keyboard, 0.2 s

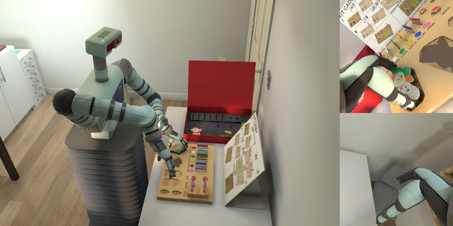R -50 857 829, 0 100 0, 53 0 -85, 81, tips 13 -10 103, 18 89 104, 3 90 105. L -5 1223 1333, 2 100 -1, -99 2 13, 81, tips 12 7 104, 18 -87 105, 4 -86 105. Base. Camera 1266, -2 59 81, 100 4 0

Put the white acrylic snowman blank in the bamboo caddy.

L> f5 j1 x14
